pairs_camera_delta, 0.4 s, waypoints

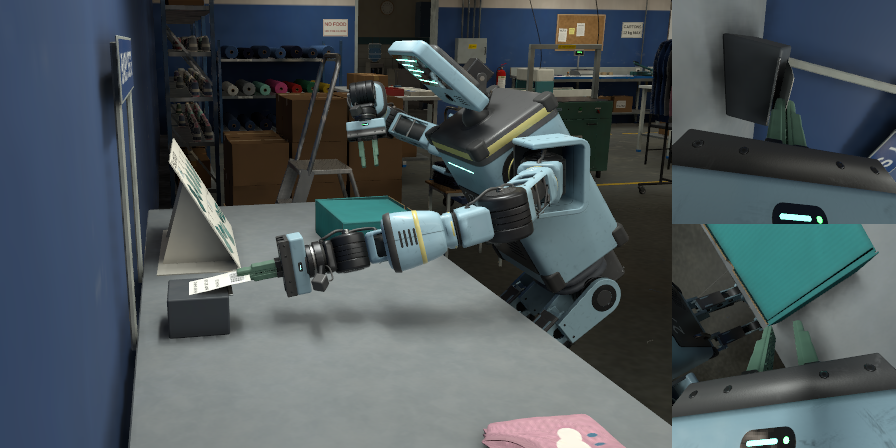R 97 -177 2056, 9 98 -16, -99 11 12, 25. L -175 96 1355, -97 19 -15, -15 -96 -26, 0. Base. Camera 515, 0 -97 -24

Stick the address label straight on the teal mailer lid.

R: position x=+0 y=+0 z=+0 | L: position x=+6 y=-9 z=-1 rotation rx=+0.3 ry=+0.2 rz=-0.7 grip=+1 | base forward=+0 left=+0 turn_left=+0.0
